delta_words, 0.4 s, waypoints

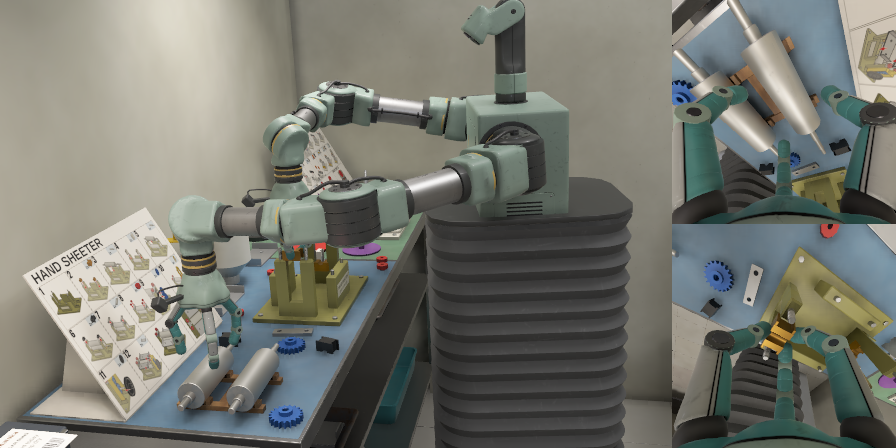R -126 507 1567, -1 100 -4, 24 4 97, 20, tips 0 -25 148, 11 9 146, -11 9 147. L -268 583 1257, 0 100 0, -97 0 23, 91, tips 0 54 146, 46 -27 146, -46 -27 146. Base. Camera 669, -2 28 96, 100 7 0

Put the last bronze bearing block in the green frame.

R down 6 close 15t500520491i493487493m507487494 L right 0 open 1t500500500i500500500m500500500 B500500500
